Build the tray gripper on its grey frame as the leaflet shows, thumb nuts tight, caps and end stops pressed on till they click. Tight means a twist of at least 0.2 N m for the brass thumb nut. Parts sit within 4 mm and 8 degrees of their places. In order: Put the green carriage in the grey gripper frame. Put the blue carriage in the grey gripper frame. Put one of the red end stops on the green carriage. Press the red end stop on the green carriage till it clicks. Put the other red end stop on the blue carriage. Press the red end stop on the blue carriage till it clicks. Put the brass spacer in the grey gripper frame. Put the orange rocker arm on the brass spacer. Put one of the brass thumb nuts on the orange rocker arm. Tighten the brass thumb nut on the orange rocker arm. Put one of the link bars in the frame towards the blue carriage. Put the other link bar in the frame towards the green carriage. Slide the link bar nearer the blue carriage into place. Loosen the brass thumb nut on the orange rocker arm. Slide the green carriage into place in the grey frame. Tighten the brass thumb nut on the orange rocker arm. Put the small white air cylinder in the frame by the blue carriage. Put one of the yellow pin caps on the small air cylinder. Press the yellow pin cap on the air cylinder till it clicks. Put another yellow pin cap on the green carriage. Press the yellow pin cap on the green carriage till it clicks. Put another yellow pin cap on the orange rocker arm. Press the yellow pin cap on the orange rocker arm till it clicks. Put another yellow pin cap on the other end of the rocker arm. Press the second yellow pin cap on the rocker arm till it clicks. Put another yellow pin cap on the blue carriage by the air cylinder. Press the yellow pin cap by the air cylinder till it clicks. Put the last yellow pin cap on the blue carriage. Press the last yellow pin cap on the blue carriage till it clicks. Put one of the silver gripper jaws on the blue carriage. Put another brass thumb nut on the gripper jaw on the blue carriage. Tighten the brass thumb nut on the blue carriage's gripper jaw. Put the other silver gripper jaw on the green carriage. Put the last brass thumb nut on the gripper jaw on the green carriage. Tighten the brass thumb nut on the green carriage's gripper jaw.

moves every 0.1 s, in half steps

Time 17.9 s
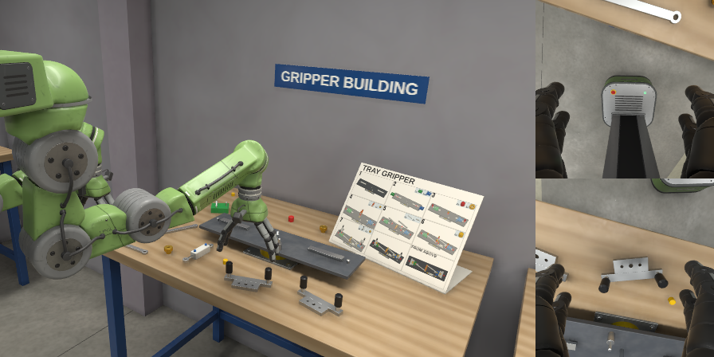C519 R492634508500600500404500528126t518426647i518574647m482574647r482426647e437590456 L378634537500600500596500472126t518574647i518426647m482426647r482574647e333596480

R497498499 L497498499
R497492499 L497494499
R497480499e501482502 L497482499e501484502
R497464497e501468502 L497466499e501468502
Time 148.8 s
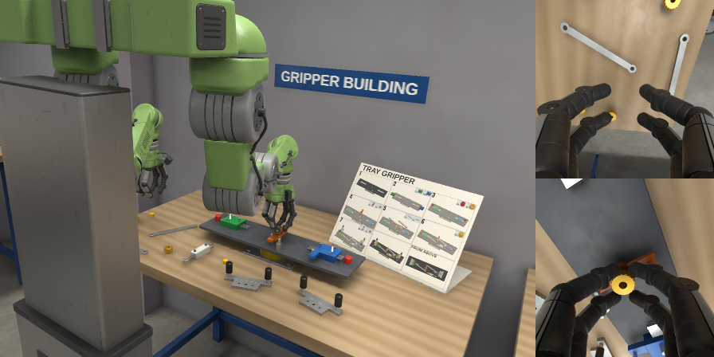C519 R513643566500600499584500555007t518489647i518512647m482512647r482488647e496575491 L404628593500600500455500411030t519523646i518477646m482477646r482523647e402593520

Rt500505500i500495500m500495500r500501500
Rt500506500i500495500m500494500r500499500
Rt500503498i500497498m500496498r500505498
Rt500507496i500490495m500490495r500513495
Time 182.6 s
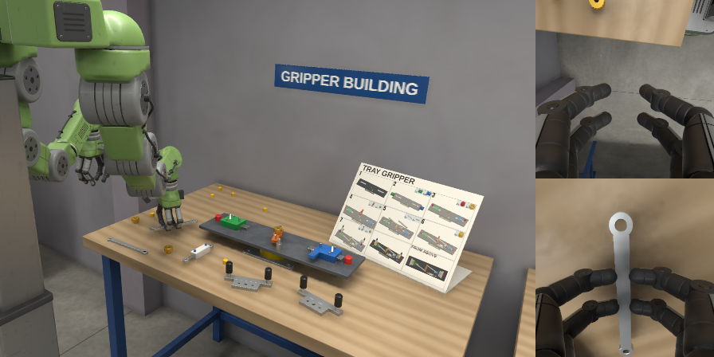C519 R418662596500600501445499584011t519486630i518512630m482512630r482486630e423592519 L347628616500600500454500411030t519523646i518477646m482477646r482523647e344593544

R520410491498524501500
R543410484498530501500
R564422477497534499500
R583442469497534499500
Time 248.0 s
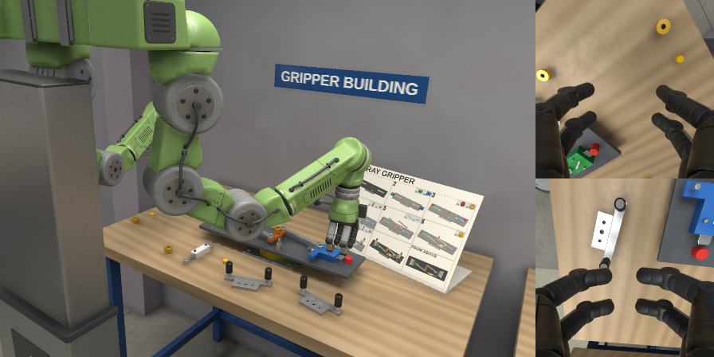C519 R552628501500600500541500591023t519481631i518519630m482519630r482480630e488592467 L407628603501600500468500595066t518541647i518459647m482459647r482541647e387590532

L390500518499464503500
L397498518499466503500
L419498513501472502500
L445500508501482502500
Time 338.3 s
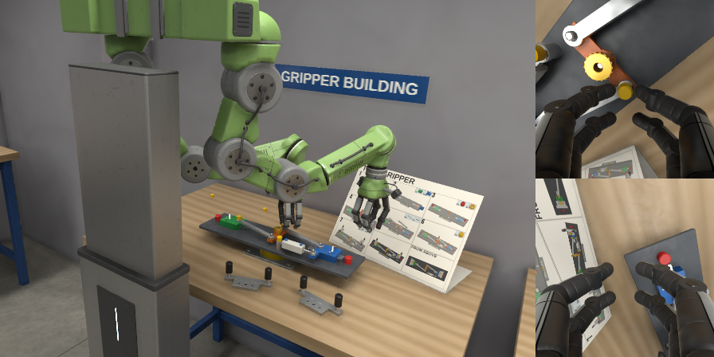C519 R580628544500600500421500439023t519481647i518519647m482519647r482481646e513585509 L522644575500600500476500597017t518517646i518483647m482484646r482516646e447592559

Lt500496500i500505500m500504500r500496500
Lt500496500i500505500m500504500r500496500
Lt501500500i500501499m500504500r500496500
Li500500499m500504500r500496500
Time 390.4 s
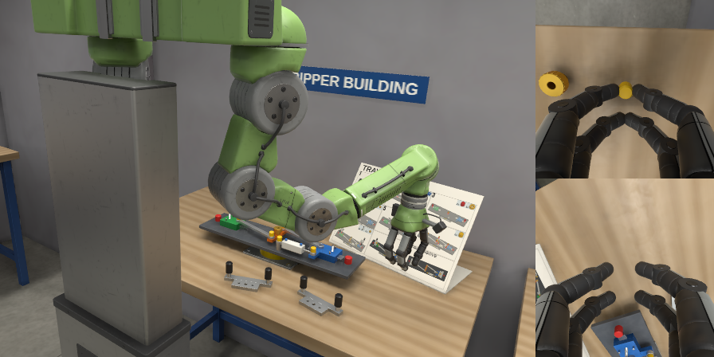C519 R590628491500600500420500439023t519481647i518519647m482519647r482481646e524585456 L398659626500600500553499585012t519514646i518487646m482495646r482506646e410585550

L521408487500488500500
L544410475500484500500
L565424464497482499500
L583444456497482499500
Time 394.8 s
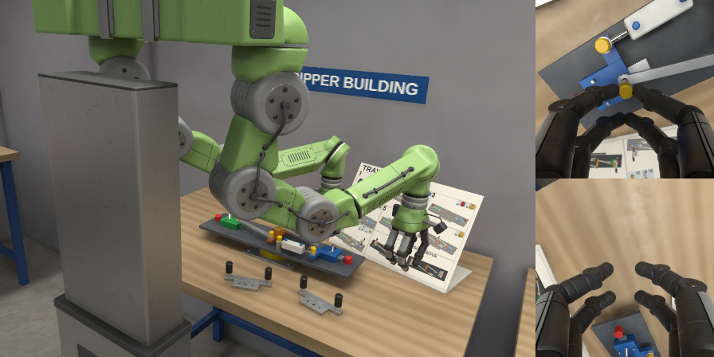C519 R591628491500600500420500439023t519481647i518519647m482519647r482481646e524585456 L549639547500600500453500588011t519514646i518487646m482495646r482506646e477580520

L497518499
L497516499
L497512499
hold
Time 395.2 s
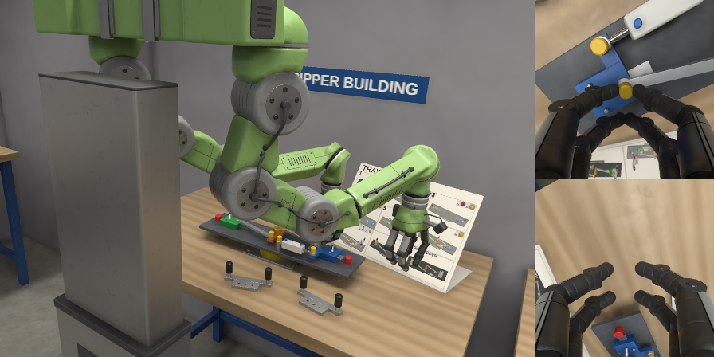C519 R591628491500600500420500439023t519481647i518519647m482519647r482481646e524585456 L549643547499600500453500588011t519514646i518487646m482495646r482506646e477580520

L496502500
hold
hold
hold
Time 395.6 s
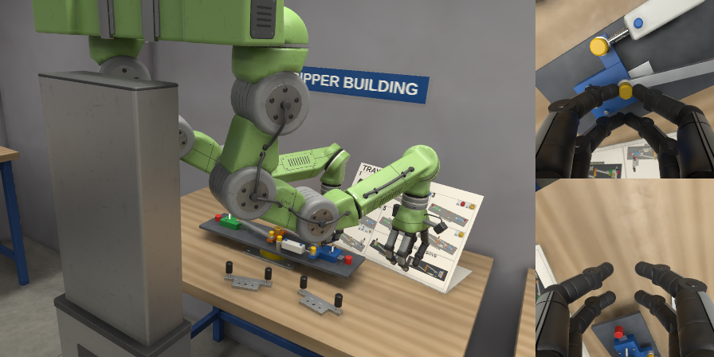C519 R591628491500600500420500439023t519481647i518519647m482519647r482481646e524585456 L549644547500600500453500588011t519514646i518487646m482495646r482506646e477580520

Lt500496499i500507497m500507497r500493497
Lt500499499i500503499m500502499r500498499
Lt500501500i500499500m500499500r500501500
Lt500501500i500499500m500499500r500501500
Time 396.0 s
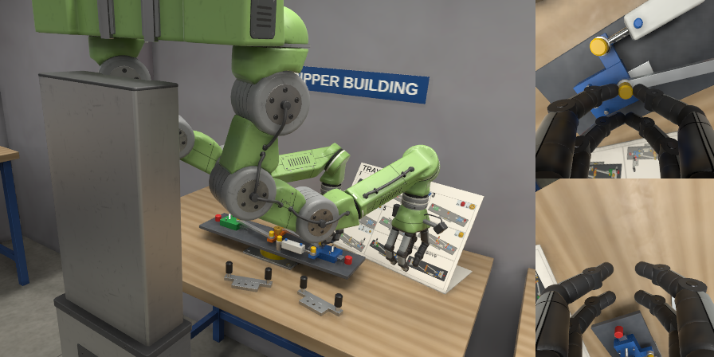C519 R591628491500600500420500439023t519481647i518519647m482519647r482481646e524585456 L549644547500600500453500588014t519515646i518486646m482494646r482508646e477580520

Lt500502500i500498500m500498500r500502500
Lt500503500i500498500m500498500r500502500
Lt500505500i500495500m500494500r500506500
Lt500503500m500489500r500510500
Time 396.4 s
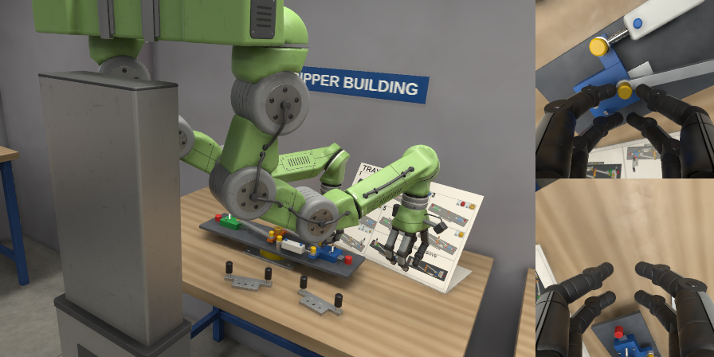C519 R591628491500600500420500439023t519481647i518519647m482519647r482481646e524585456 L549644547500600500453500588021t519520646i518482646m482490646r482511646e477580520

Lt500501500i500498500
Lt500499500
L497496499
L497486499
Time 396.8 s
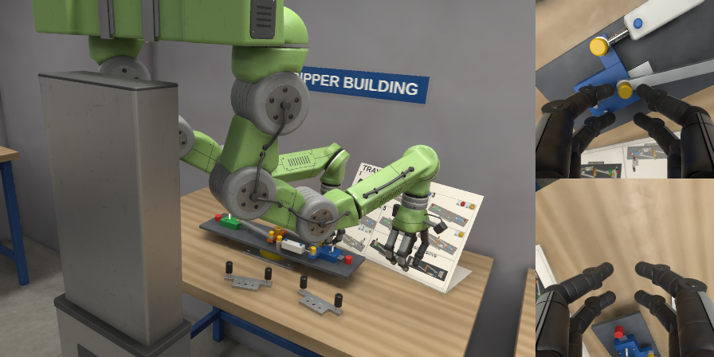C519 R591628491500600500420500439023t519481647i518519647m482519647r482481646e524585456 L549643547500600500453500588022t519519646i518481646m482482646r482519646e477580520

L497478499m500499500
L500478494
L503484488
L507492480
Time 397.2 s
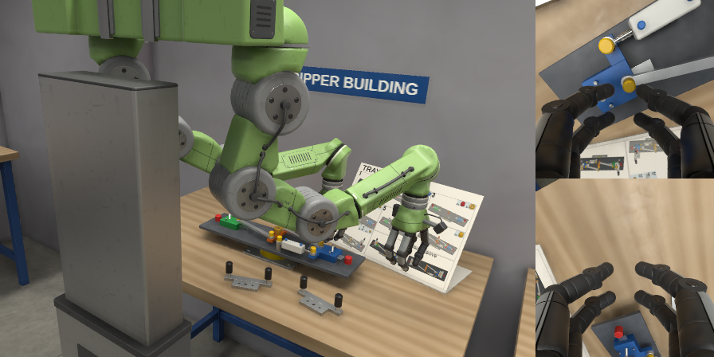C519 R591628491500600500420500439023t519481647i518519647m482519647r482481646e524585456 L550639546500600500453500588022t519519646i518481646m482481646r482519646e477580519

L509498479
L505506487
L500512496
L497514499
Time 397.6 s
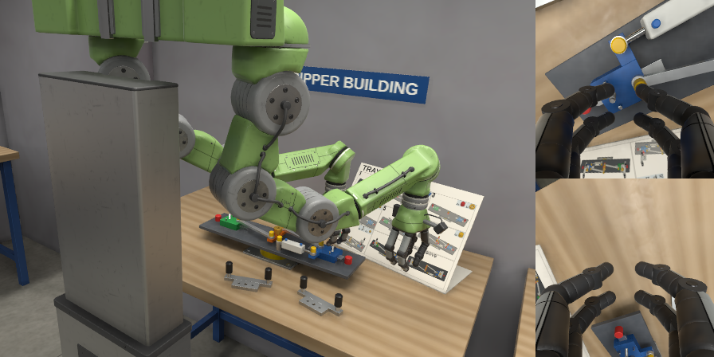C519 R591628491500600500420500439023t519481647i518519647m482519647r482481646e524585456 L552641543500600501453499588022t519519646i518481646m482481646r482519646e478579518

L496514500
L496514500t499501501
L494512502
Lt499502502
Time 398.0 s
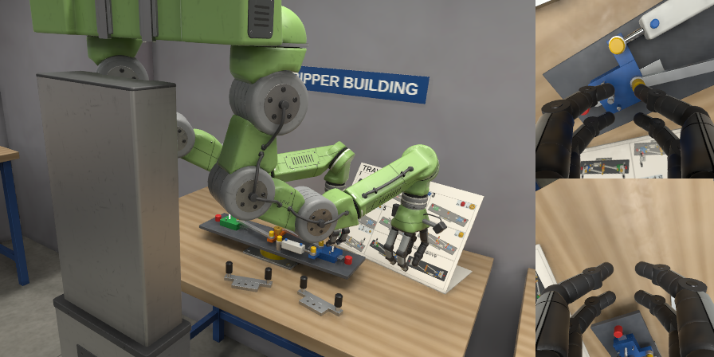C519 R590628490500600500420500439023t519481647i518519647m482519647r482481646e524585456 L551641544499600501453499588020t519517645i518481646m482481646r482519646e479578518

L495510504
L493510505t499504503
L493508505
L494498502t499506503
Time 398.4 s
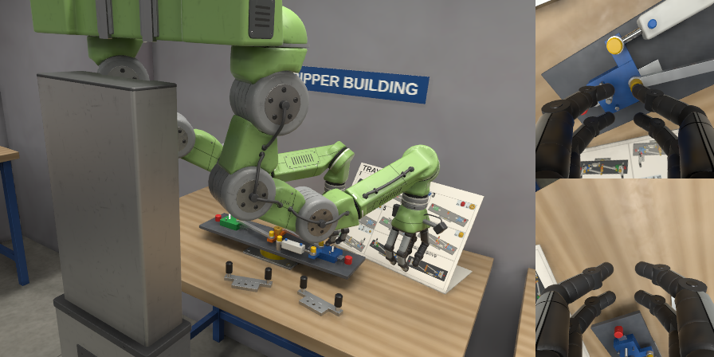C519 R591628490500600500420500439023t519481647i518519647m482519647r482481646e524585456 L551641544499600500453499588018t518515646i518481646m482481646r482519646e479578519

L496486502t499508503
L493486505
L489492509t501501500
L486500513t501498498
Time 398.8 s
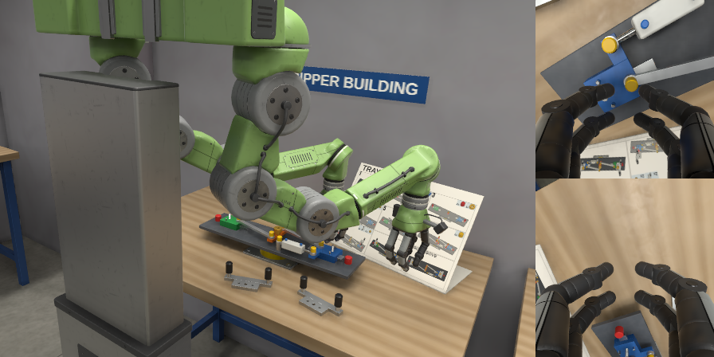C519 R591628491500600500420500439023t519481647i518519647m482519647r482481646e524585456 L550640546500600500453500588025t518522648i518481646m482481646r482519646e478579519

L488508512t501497498
L492518508t500498499
L495524504
L498514501
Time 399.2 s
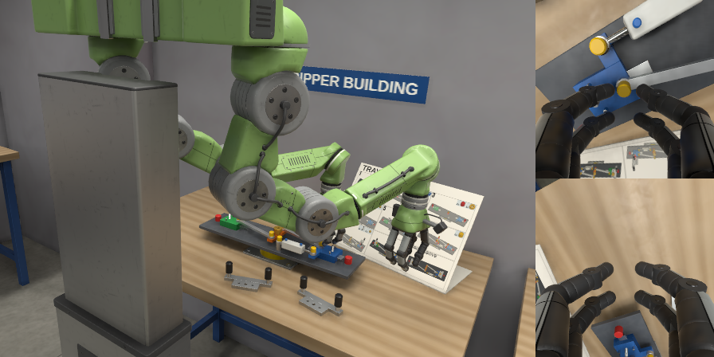C519 R591628491500600500420500439023t519481647i518519647m482519647r482481646e524585456 L549644548499600500453500588022t518519646i518481646m482481646r482519646e477580520

hold
hold
hold
hold
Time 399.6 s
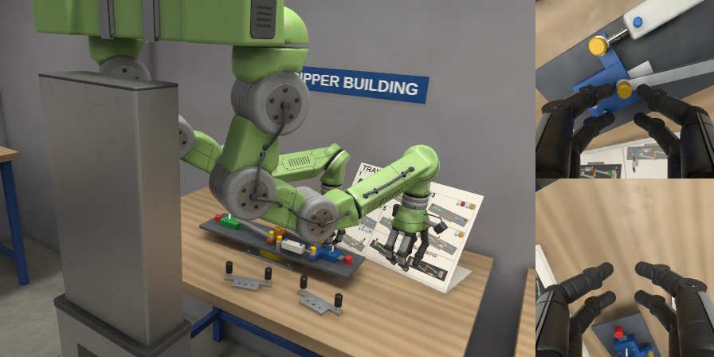C519 R591628491500600500420500439023t519481647i518519647m482519647r482481646e524585456 L549644547500600500453500588022t518519646i518481646m482481646r482519646e477580520

hold
L496498500
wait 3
L497498497t500495500i500504500m500504500r500496500
hold
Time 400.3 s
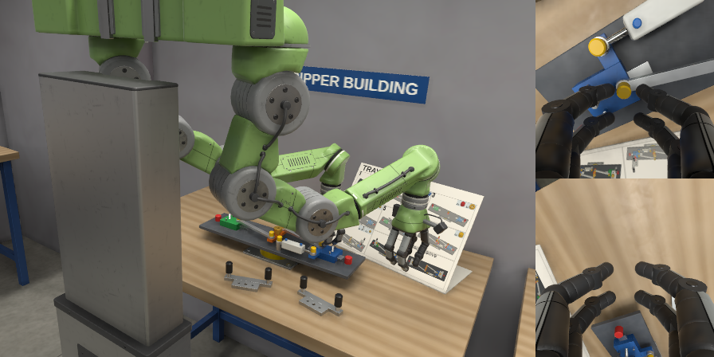C519 R591628491500600500420500439023t519481647i518519647m482519647r482481646e524585456 L549644547500600500453500588021t518518646i518482646m482481646r482518646e477580520

Lt500495500i500504500m500504500
Lt500495500i500504500m500505500r500496500
Lt500495500i500504500r500496500
Lt500501500i500499500m500505500r500496500
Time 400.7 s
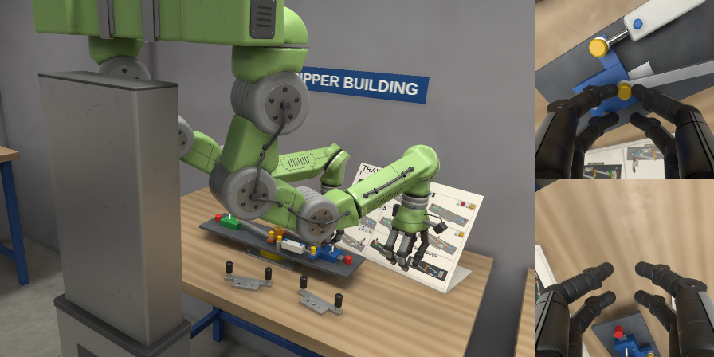C519 R591628491500600500420500439023t519481647i518519647m482519647r482481646e524585456 L549644547500600500453500588012t518513647i518485647m482487646r482513646e477580520

Lm500505500r500496500
Lt500501499m500505500r500496500
Lm500505500r500496500
Lm500505500r500496500
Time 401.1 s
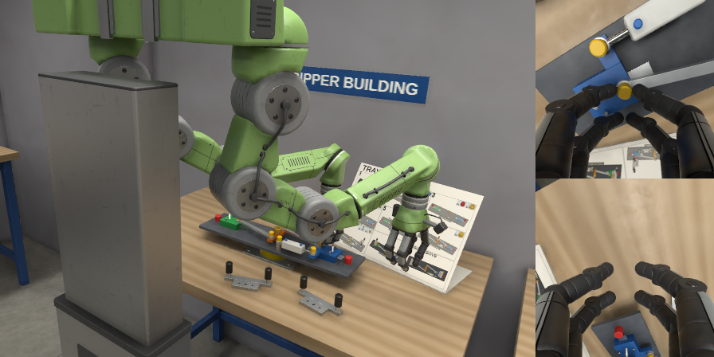C519 R591628491500600500420500439023t519481647i518519647m482519647r482481646e524585456 L549644547500600500453500588015t518515647i518484647m482492647r482509646e477580520

Lr500496500
Lt500498499i500503499m500503498r500497499
Lt500493497i500511496m500510495r500490495
Lt500488495i500517493m500516491r500484491
L497496499t500489496i500515494m500515492r500486492
L498492501r500486493
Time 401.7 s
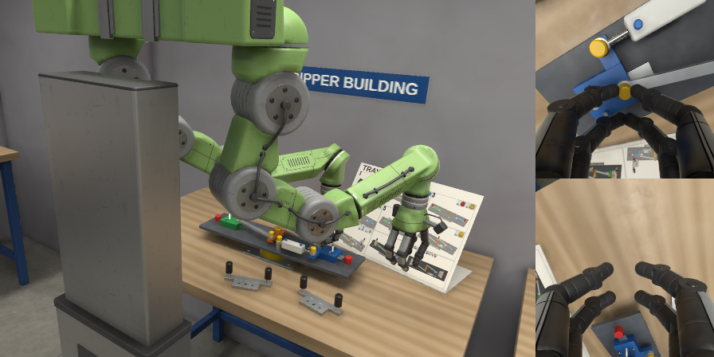C519 R591628491500600500420500439023t519481647i518519647m482519647r482481646e524585456 L549644547500600500453500588010t518513646i518487646m482495646r482506645e477580520

L498490501i500514494
Li500515494m500515493
Lt500489495i500517492m500517491r500484492
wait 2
Lt500494498i500509497m500509496r500492496
Lt500501500i500500501m500500501r500499500
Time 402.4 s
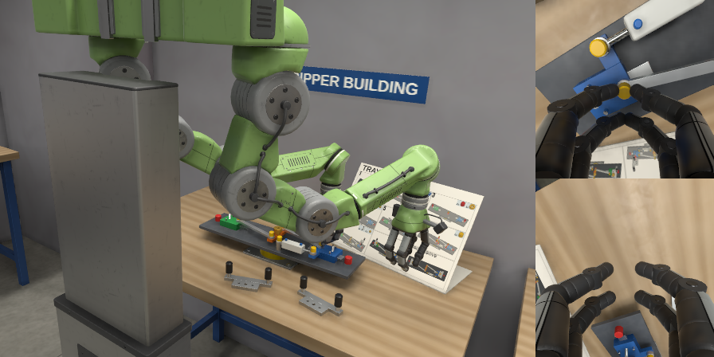C519 R591628491500600500420500439023t519481647i518519647m482519647r482481646e524585456 L549643547500600500453500588011t519513646i518486646m482495646r482506646e477580520

Li500499500m500499500r500501500
Lt500502500i500499500m500498500r500501500
Lt500502500i500498499m500498499r500502500
L495500498t500503500i500497500m500498500r500502500
Lt500505500i500494500m500490500r500509500
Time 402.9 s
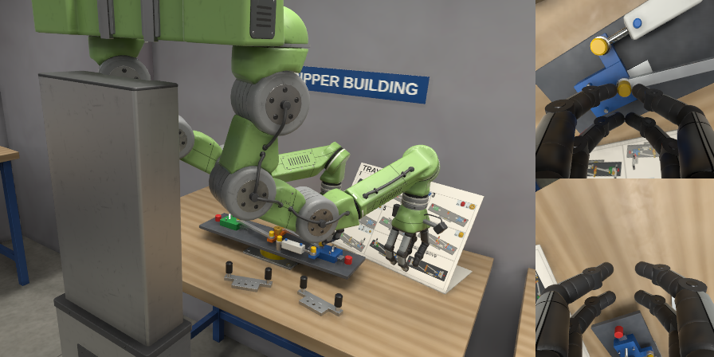C519 R591628491500600500420500439023t519481647i518519647m482519647r482481646e524585456 L549643547500600500453500588016t519515646i518483646m482492646r482509646e477580520

Lt500503500i500496500m500489500r500509500
Li500499500m500491500r500508500
Lt500501500
hold
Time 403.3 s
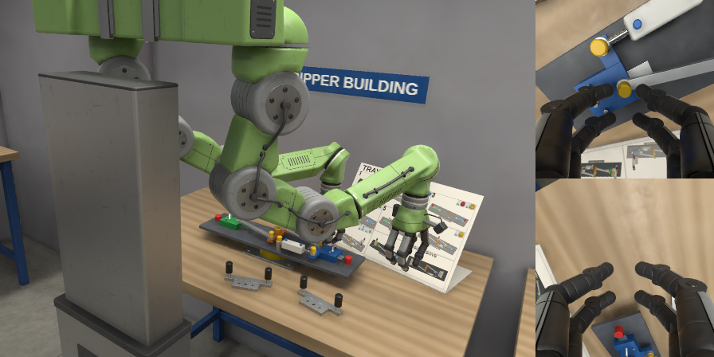C519 R591628491500600500420500439023t519481647i518519647m482519647r482481646e524585456 L549643547500600500453500588022t519519646i518480646m482482646r482518646e477580520

hold
L494472500500496500500
L486444504500492500500
L459434515500482500500
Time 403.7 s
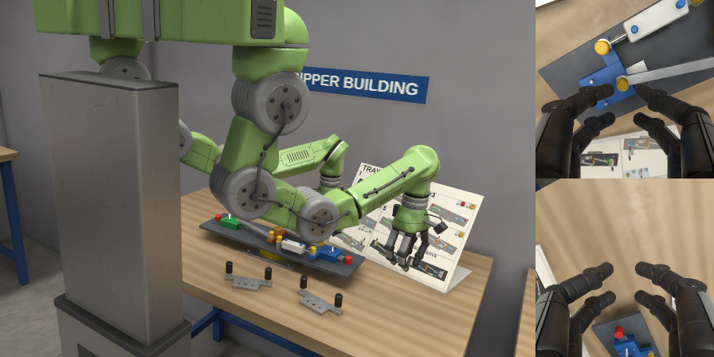C519 R591628491500600500420500439023t519481647i518519647m482519647r482481646e524585456 L547635548500600500449500586023t519519646i518481646m482482646r482518646e476580520

L427442527500472500500
L404460534500466500500
L393476541498464501500m500499500
L390490542499464503500
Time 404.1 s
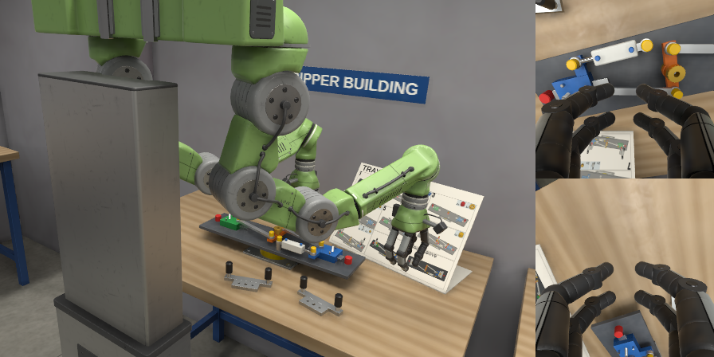C519 R591628491500600500420500439023t519481647i518519647m482519647r482481646e524585456 L527628556501600500430501571023t519519646i518481646m482481646r482518646e463586521

L392496541499466503500
L392500541499466503500
L392500541499464503500
L389500540499464503500
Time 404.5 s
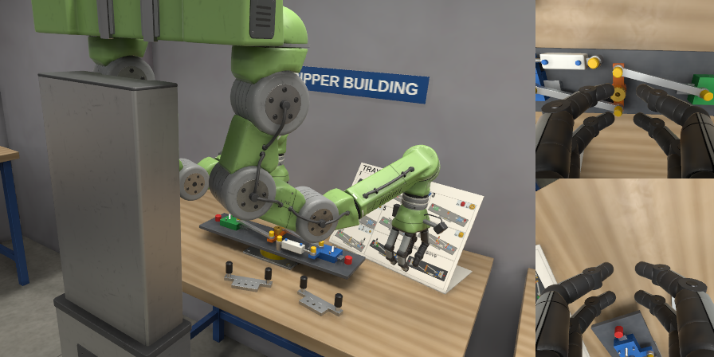C519 R591628491500600500420500439023t519481647i518519647m482519647r482481646e524585456 L505628565501600500414501551023t519519646i518481646m482481646r482518646e448591520

L389500540501464502500
L390502542501464502500
L390502542499464503500
L390500542499466503500
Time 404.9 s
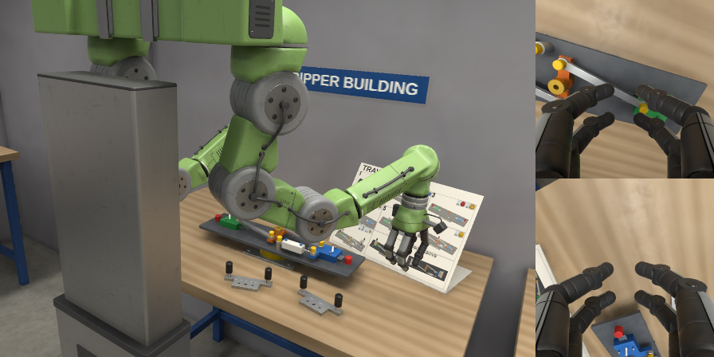C519 R591628491500600500420500439023t519481647i518519647m482519647r482481646e524585456 L482628574501600500404501527023t519519646i518481646m482481646r482518646e436593519

L392500541499466503500
L392500541501464502500
L392500541501464502500
L391500540501466502500
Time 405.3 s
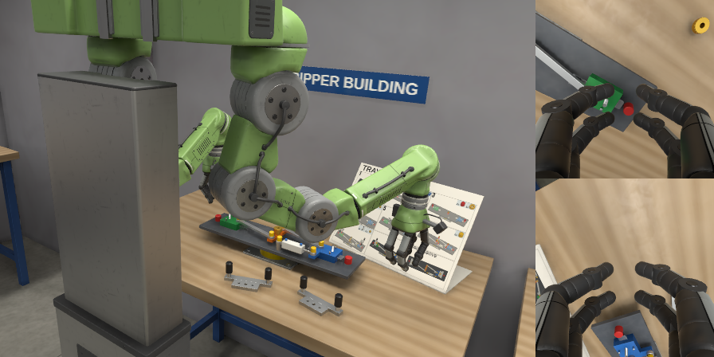C519 R591628491500600500420500439023t519481647i518519647m482519647r482481646e524585456 L459628583501600500400501501023t519519646i518481646m482481646r482518646e428594518

L391500540499466503500
L389500540499464503500
L392500541501464502500
L395498540501466502500
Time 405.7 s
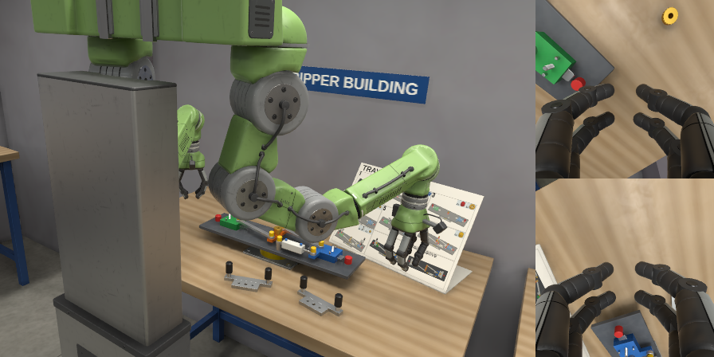C519 R591628491500600500420500439023t519481647i518519647m482519647r482481646e524585456 L436628592501600500403501475023t519519646i518481646m482481646r482518646e423593521

L403498537502468504500
L422500526502474504500
L447498518501482502500
L471498508
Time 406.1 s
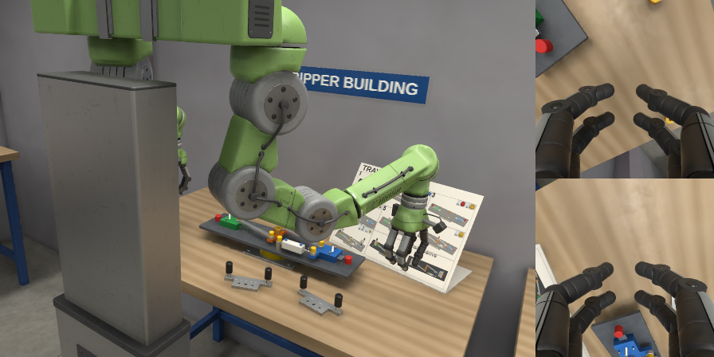C519 R590628491500600500420500439023t519481647i518519647m482519647r482481646e524585456 L422628598501600500409500460023t519519646i518481646m482481646r482518646e419593526

hold
L499498498
hold
hold
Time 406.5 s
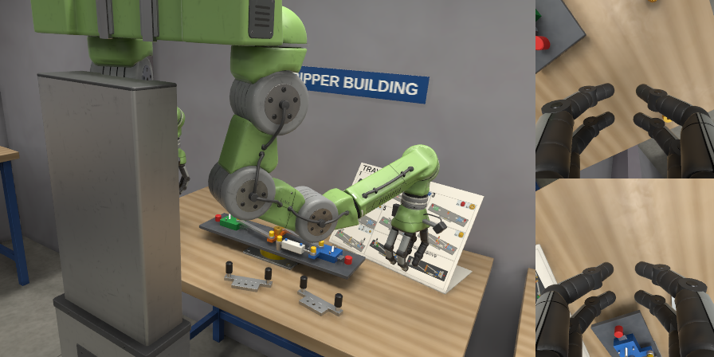C519 R591628491500600500420500439023t519481647i518519647m482519647r482481646e524585456 L421628598500600500409500460023t519519646i518481646m482481646r482518646e419593526

hold
L501500497
hold
hold
hold
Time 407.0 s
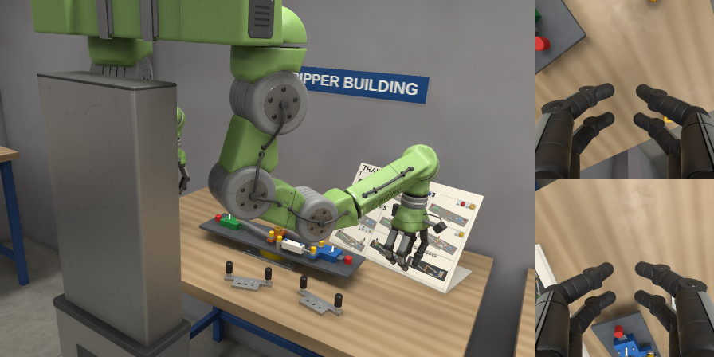C519 R591628491500600500420500439023t519481647i518519647m482519647r482481646e524585456 L422628598500600500409500460023t519519646i518481646m482481646r482518646e419593526

B499503500
B495511500
B488523500
B482535500
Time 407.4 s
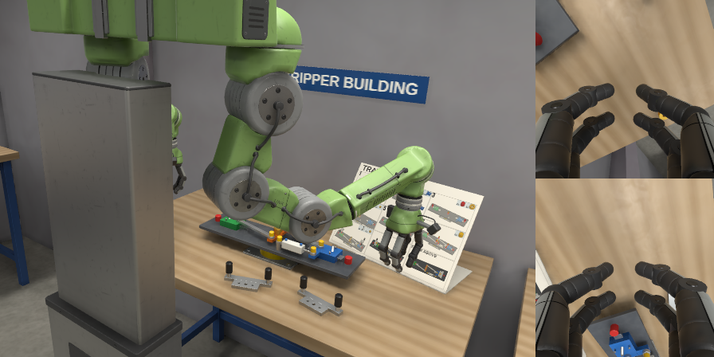C519 R585629491499600500420499439023t519481647i518519647m482519647r482481646e519585457 L416628598499600500408499460023t519519646i518481646m482481646r482518646e414593526

B477545500
B474552499
B472555499
B472555500
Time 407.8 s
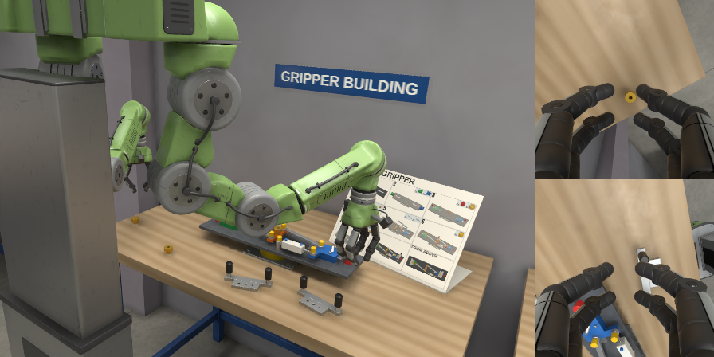C519 R557628494500600500420500439023t519481647i518519647m482519647r482481646e495585459 L388628601500600500408500460023t519519646i518481646m482481646r482518646e390593529

B474551500
L508498499 B478545499
B482537499
B487526500
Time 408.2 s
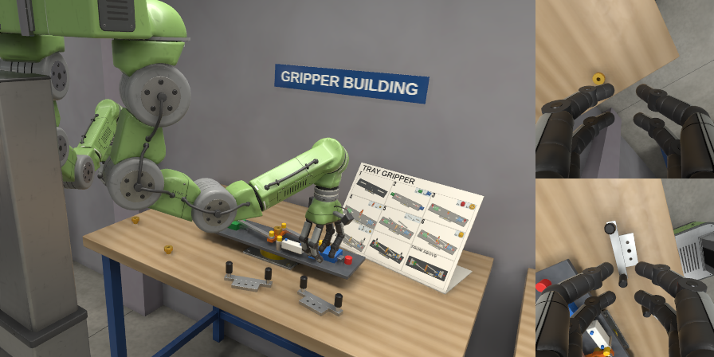C519 R537628496500600500420500440023t519481647i518519647m482519647r482481646e474585462 L369628604500600500408500460023t519519646i518481646m482481646r482518646e368593532

B492514500
hold
hold
hold
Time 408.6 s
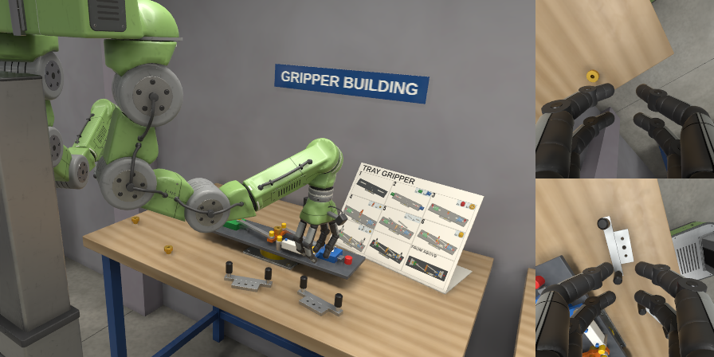C519 R536628496500600500420500440023t519481647i518519647m482519647r482481646e470585462 L368628603500600500408500460023t519519646i518481646m482481646r482518646e364593532

hold
hold
hold
hold
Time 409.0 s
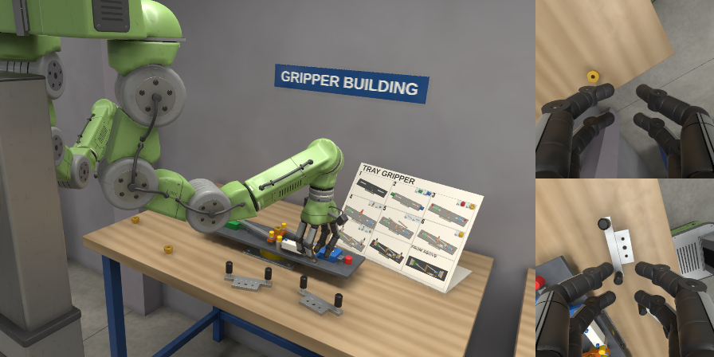C519 R535628496500600500420500440023t519481647i518519647m482519647r482481646e469585462 L367628604500600500408500460023t519519646i518481646m482481646r482518646e364593532

hold
hold
hold
R510520498500494500500t500495500i500505500m500506500r500494500
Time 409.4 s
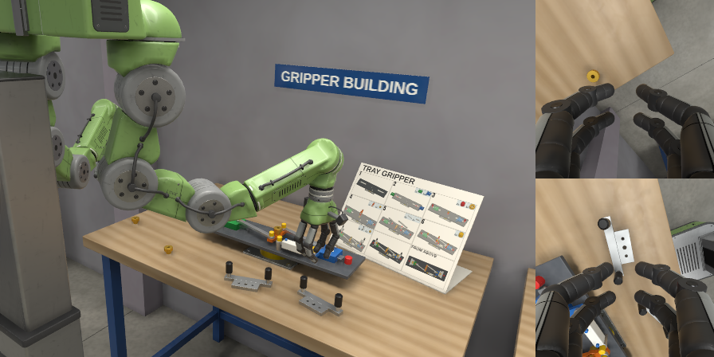C519 R536629496500600500421500439023t519481647i518519647m482519647r482481646e469585462 L367628604500600500408500460023t519519646i518481646m482481646r482518646e364593532

R517540499500486500500t500489500i500511500m500511500r500489500
R514564498500480500500t500484500i500516500m500516500r500484500
R506578500502476499500t500483500i500518500m500518500r500482500
R501570497501482497500
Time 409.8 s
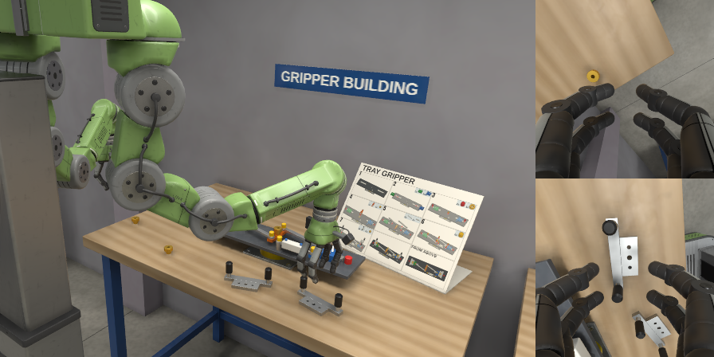C519 R538643496499600500431499428058t519463647i518536647m482536647r482464647e471590462 L367628604500600500408500460023t519519646i518481646m482481646r482518646e364593532

R499548498501492497500
R497524499
R497508499
hold
hold
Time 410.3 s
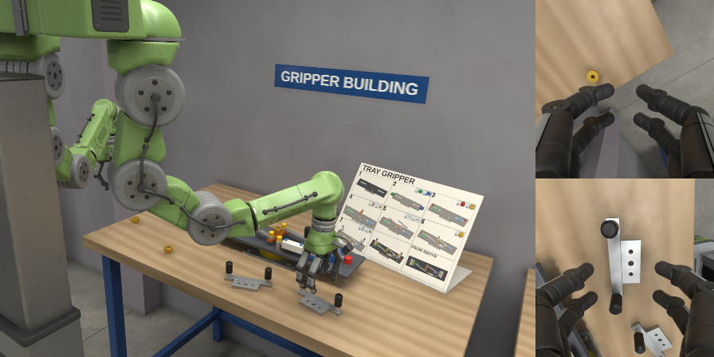C519 R539648496500600500432500427066t519459647i518541647m482541647r482459646e470592462 L367628604500600500408500460023t519519646i518481646m482481646r482518646e364593532

R498518496
R498536496
R499544498
R499546498
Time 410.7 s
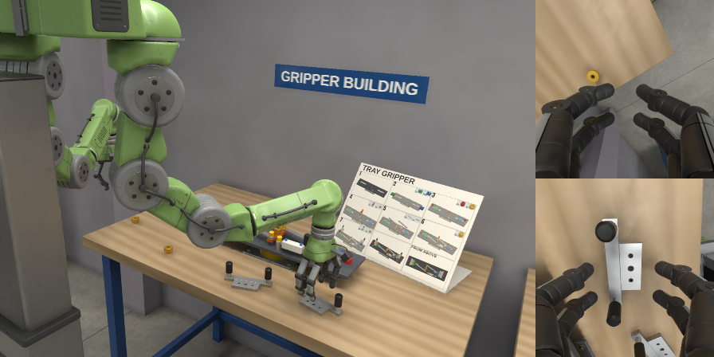C519 R538654496500600500432500427066t519459647i518541647m482541647r482459646e470594461 L367628604500600500408500460023t519519646i518481646m482481646r482518646e364593532

R499546498499498498500
R499542498
R499530498
R497518499
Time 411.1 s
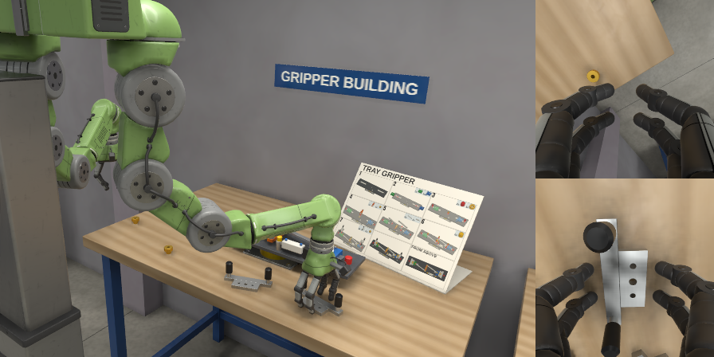C519 R539663496500600499432500426066t519459647i518541647m482541647r482459646e470596462 L367628604500600500408500460023t519519646i518481646m482481646r482518646e364593532

R499508498
hold
hold
Rt500505500i500495500m500495500r500505500
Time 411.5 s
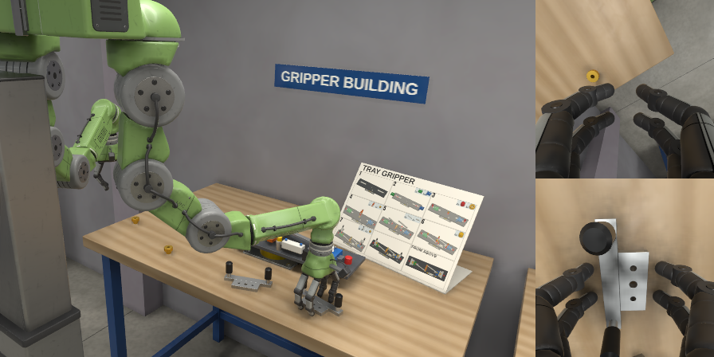C519 R539664496500600500432500426066t519459647i518541647m482541647r482459646e470597462 L367628604500600500408500460023t519519646i518481646m482481646r482518646e364593532

hold
Rt500505500m500495500r500505500
Rt500505500i500495500m500495500r500505500
Rt500505500i500495500m500495500r500505500
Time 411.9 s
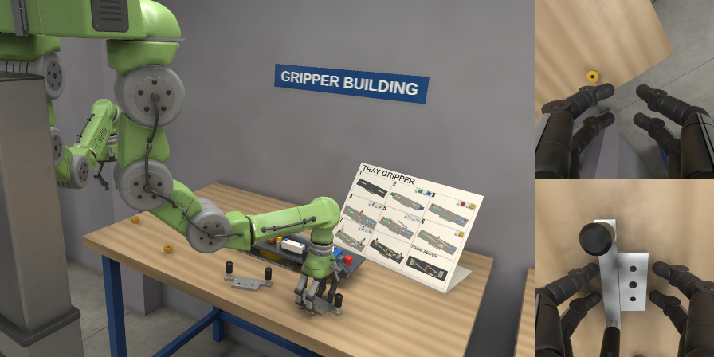C519 R539664496500600500432500426056t519466647i518538647m482536647r482464646e470597461 L367628604500600500408500460023t519519646i518481646m482481646r482518646e364593532

Rt500505500i500495500m500495500r500505500
Rt499500500i500495500m500495500r500505500
Rt500499500i500495500m500495500r500505500
Ri500495500m500499500r500505500
Rt500501500i500499500m500499500r500501500
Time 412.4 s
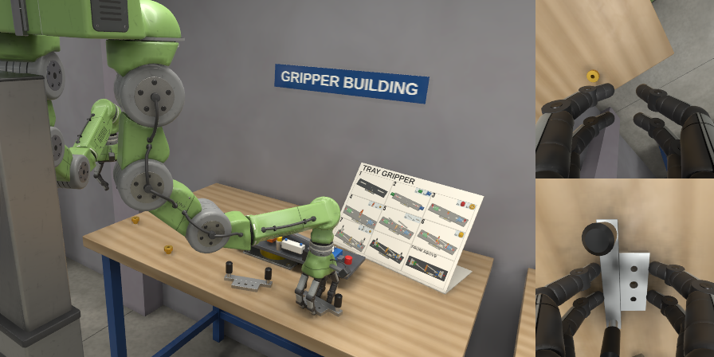C519 R539664496500600500432500426051t519467647i518534647m482533647r482467647e470597462 L367628604500600500408500460023t519519646i518481646m482481646r482518646e364593532

Rt500511498i500487497m500486497r500514497
Rt500519494i500474492m500473492r500526492
Rt500524491i500465487m500465487r500535487
Rt500523492i500466488
R497492499r500533488
R497478499t500522493
